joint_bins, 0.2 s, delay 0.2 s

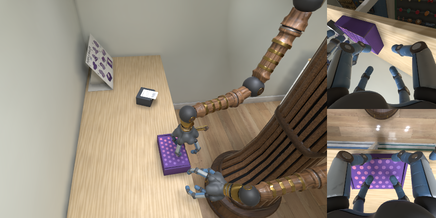R joints -39 21 21 74 -6 -98 -27, 616 16 119, -7 0 -100, 68 73 -5, 82, tips 0 -51 179, 51 0 179, 0 51 179, -50 0 179. L joints -47 -16 50 90 64 -50 -74, 609 208 105, 60 -56 -57, -38 43 -82, 83, tips 0 51 179, 51 0 179, 0 -51 179, -51 0 179. Torso joints 659. Base. Camera 875 618 1107, -14 -67 -73, -99 15 5

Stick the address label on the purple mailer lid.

128 122 127 137 126 131 130 103 128 130 128 125 128 128 128 126 128 130 128 128 127 130 130 130 118 124 136 105 128 126 128 126 128 128 128 131 128 131 128 128 128 128 128 128
